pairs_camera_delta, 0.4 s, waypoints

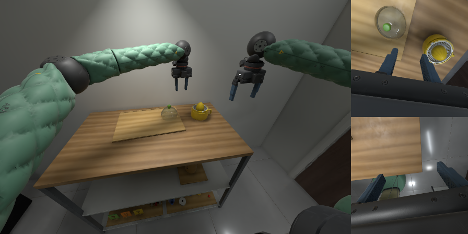R 321 -99 560, 0 82 57, 97 -15 21, 110. L 36 -179 730, 0 82 57, 96 -15 21, 48. Camera 488, 0 -82 -57

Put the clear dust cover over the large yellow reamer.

R: position x=+0 y=+0 z=+0 rotation rx=+0.1 ry=+0.0 rz=+0.0 | L: position x=-80 y=+79 z=+53 rotation rx=-0.2 ry=-0.1 rz=+0.1
